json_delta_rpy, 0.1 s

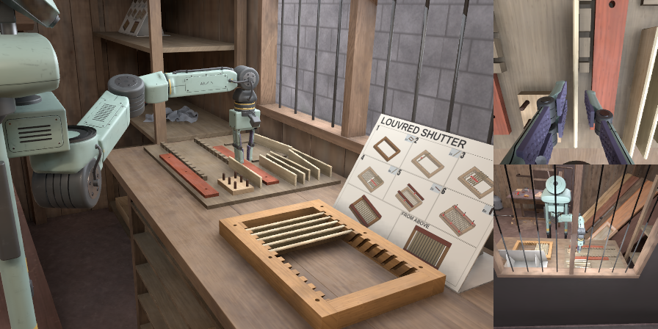R 787 284 85, 0 0 -100, 100 -2 0, 23. Base. Camera 122 -995 541, 44 84 -32, 89 -46 1

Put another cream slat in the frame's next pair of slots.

{"arm": {"position": {"x": 0.0, "y": -0.5, "z": -9.2}}}
